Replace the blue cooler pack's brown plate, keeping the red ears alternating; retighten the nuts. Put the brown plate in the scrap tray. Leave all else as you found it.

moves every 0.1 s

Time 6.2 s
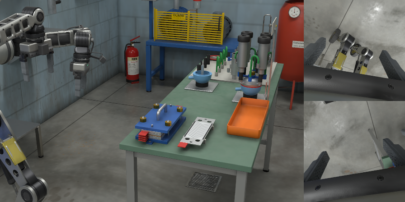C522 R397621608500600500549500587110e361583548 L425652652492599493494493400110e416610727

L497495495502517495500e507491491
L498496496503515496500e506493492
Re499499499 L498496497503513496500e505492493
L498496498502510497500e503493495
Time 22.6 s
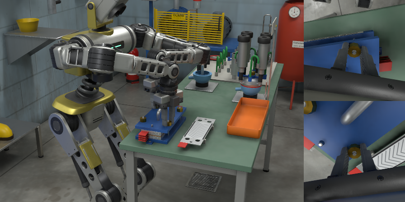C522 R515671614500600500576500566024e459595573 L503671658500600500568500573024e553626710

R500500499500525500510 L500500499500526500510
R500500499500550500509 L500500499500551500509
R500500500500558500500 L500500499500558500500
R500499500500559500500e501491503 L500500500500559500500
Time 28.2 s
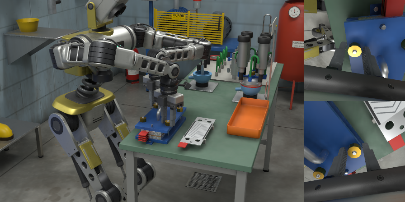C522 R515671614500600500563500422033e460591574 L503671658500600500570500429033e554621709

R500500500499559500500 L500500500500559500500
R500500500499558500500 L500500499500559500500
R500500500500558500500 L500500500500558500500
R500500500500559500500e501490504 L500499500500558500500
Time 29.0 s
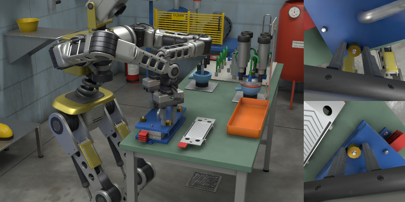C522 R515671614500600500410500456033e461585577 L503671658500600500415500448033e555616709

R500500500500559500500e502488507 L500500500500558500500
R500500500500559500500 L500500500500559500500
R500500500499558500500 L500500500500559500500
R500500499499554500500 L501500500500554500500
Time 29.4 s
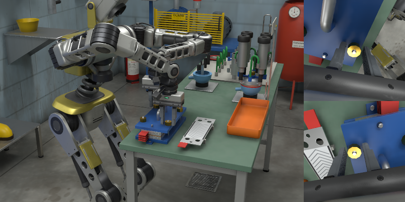C522 R515671614500600500409500542033e462580581 L503671658500600500406500533033e555614709

R500500500500534500500 L500500500500534500500
R500500500500508500467 L500500500500508500467
R500500500500477500500 L500500500500477500500
R500500500501452500500 L500500500500452500500e500502500
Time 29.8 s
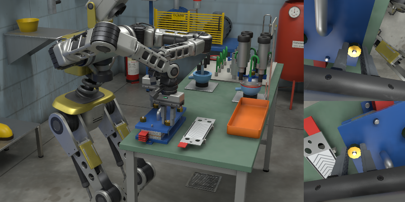C522 R515671614500600500407500537024e462579581 L503671658500600500404500527024e555614709

R500500500501443500500 L500500500500443500500
R500500500500442500500 L500500500500442500500
R500500500500441500500 L500500500500441500500
R500500500500441500500e499507496 L500500500500441500500
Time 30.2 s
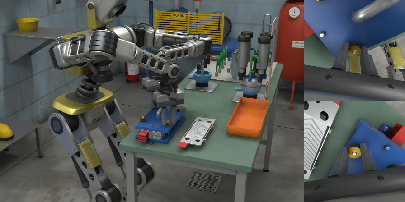C522 R515671614500600500413500450024e461584577 L503671658500600500418500442024e555616709

R499500500500441500500 L500500500500441500500
R499500500500441500500 L500500500500441500500e500503501
R499500500500442500500 L500500500500441500500
R499500500500441500500 L500500500500441500500
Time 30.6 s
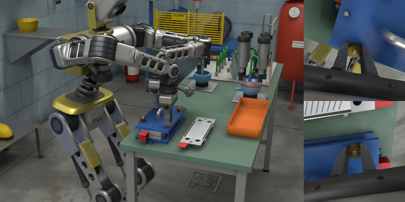C522 R515671614500600500485500401024e461588576 L503671658500600500495500400024e554618709

R499500500500441501500 L500500500500442500500
R499500499500441501500 L500500500500442500500
R499500499501442500500e498505497 L500500500500441500500
R499500499500442500500 L500500500500441500500
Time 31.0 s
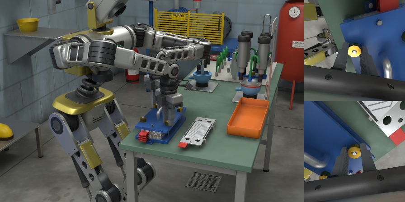C522 R515671614500600500568500426024e460591574 L503671658500600500575500434024e554621709

R499500499500441501500 L500500500500441500500e499503500
R499500499500441501500 L500500500500441500500
R499500499500442500500 L500500500500442500500
R499500499500442500500 L500500500500442500500
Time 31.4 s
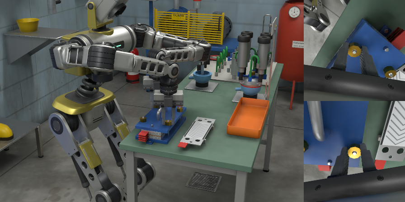C522 R515671614500600500600500507024e459594573 L503671658500600500599500517024e554623710

R500500499500441501500e500504499 L500500500500441500500
R500500499500445501500 L500500500500445500500
R500500499500466500500 L500500500500466500500
hold
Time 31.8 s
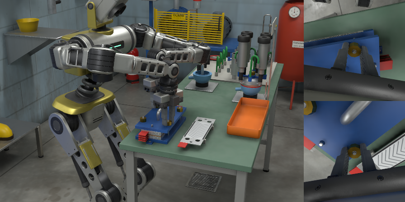C522 R515671614500600500576500565024e459596572 L503671658500600500569500572024e553626710

L500500500500498500500
R500500499500500500500
hold
R500500499500504500510 L500500500500504500510
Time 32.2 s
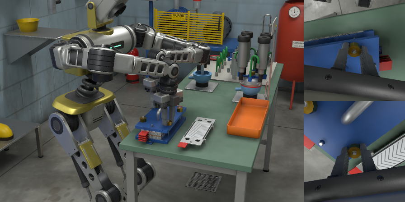C522 R515671614500600500576500565024e459596572 L503671658500600500569500572024e553626710

R500500499500525500509 L500500500500525500509
R500500499500548500500e501494502 L500500500500547500500
R500500500500558500500 L500500500500557500500
R500500500500559500500 L500500500500559500500
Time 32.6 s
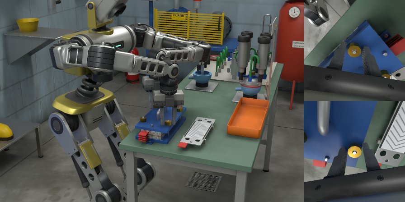C522 R515671614500600500600500500033e459594573 L503671658500600500599500510033e553624710

R500500500500558500500 L500500500500559500500
R500500500500558500500e502491504 L500500500500558499500
R500500501500559500500 L500500500500558500500
R500499500500559500500 L500499500500559500500e502491500
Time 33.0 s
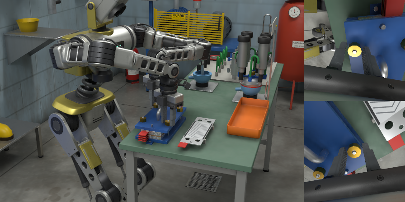C522 R515671614500600500563500422033e460591574 L503671658500600500570500429033e554621709

R500500500500559500500 L500500500500559500500
R501500500500558500500 L500500500500559500500
R500500500500558501500 L500500500500558500500
R500500500500559501500 L500500500500558500500
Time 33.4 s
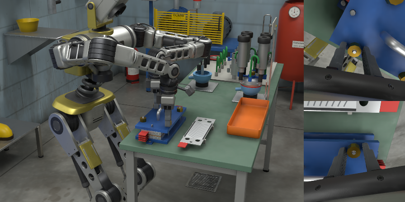C522 R515671614500600500478500402033e460589575 L503671658500600500488500401033e554618709

R500500500499559500500e502488506 L500500500500559500500
R500500500499559500500 L500500500500559500500
R500500501500558500500 L500500500500559500500e501492499
R500500500500558500500 L500500499500559500500
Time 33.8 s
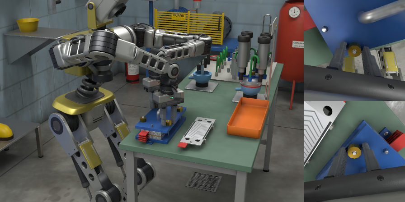C522 R515671614500600500410500456033e461585577 L504671658500600500415500448033e555616709

R500500500499559500500 L500500500500558500500
R500500500499559500500 L500500500500558500500
R500500500500558500500 L500500500500559500500
R500499500500554500500 L500500500500555500500
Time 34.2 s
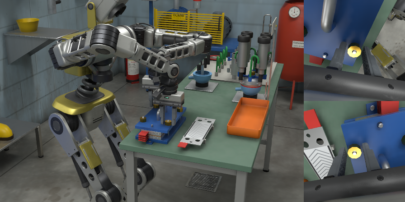C522 R515671614500600500409500542033e462580580 L503671658500600500406500534033e555614708

R500500500500534500500 L500500500500534501500
R500500500500508500467 L500500500500507501467
R500500500500477500500e499502498 L500500500500476500500
R500500500500453500500 L500500500500453500500
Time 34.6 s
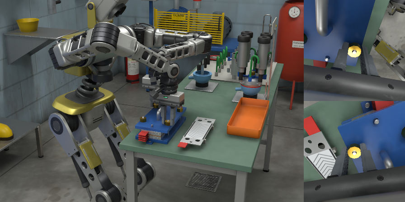C522 R515671614500600500407500537024e462579581 L503671658500600500404500527024e555614709

R500500500501443500500 L500500500500443500500e501501502
R500500500501441500500 L500500500500441500500
R500500500500441500500 L500500500500441500500
R500500500500441500500 L500500500500441500500
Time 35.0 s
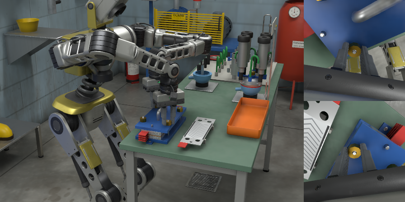C522 R515671614500600500413500450024e461584577 L504671658500600500419500442024e555615709

R500500500500441500500 L500500500500442500500
R499500500500442500500 L500500500500442500500
R499500500500442500500e499506497 L500500500500441500500
R499500500500441500500 L500500500500441500500
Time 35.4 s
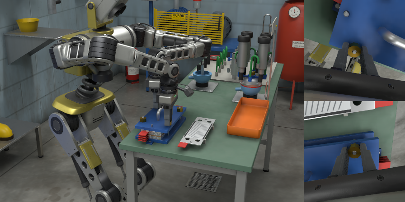C522 R515671614500600500485500401024e461588575 L504671658500600500495500400024e554618709

R499500500500441500500 L500500500500441500500e499503499
R499500499500441501500 L500500500501441500500
R499500499500441501500 L500500500500442500500
R499500499501442500500e499505498 L500500500500442500500
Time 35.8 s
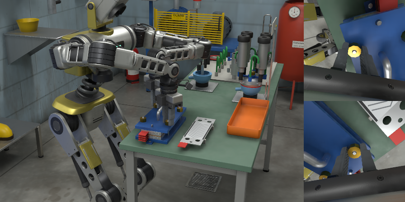C522 R515671614500600500568500427024e460592574 L504671658500600500574500433024e554620709

R499500499500442500500 L500500500500441500500
R499500499500441501500 L500500500500441500500
R499500499500441501500 L500500500500441500500
R500500499500442500500 L500500499500441500500e499505500
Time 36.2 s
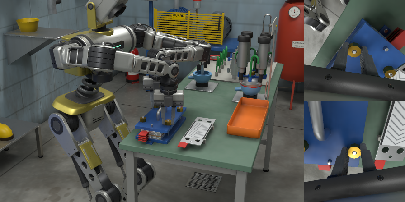C522 R515671614500600500600500507024e459594573 L503671658500600500599500517024e554623709

R500500499500442500500 L500500499500441500500
R500500499500445500500e499501499 L500500499500445500500
R500500499500466501500 L500500500500466500500
R500500499500488501500
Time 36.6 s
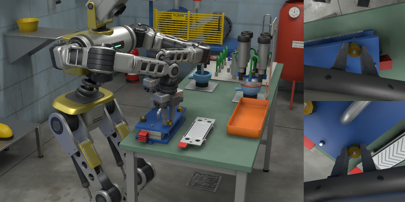C522 R515671614500600500576500565024e459595572 L503671658500600500569500572024e553626709

R500500499500498500500
L500500500500500500500
hold
R500500499500505500510 L500500500500504500510
R500500499500526500509 L500500500500525500509
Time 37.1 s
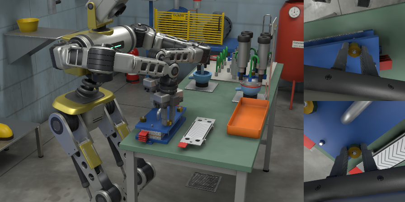C522 R515671614500600500577500564034e459595572 L503671658500600500571500571026e553626709

R500500500500548500500 L500500500500547500500
R500500501500557500500 L500500500500557500500
R500500501500558500500 L500500500500559500500
R500500500500558501500e502492503 L500500500500558500500e502490499
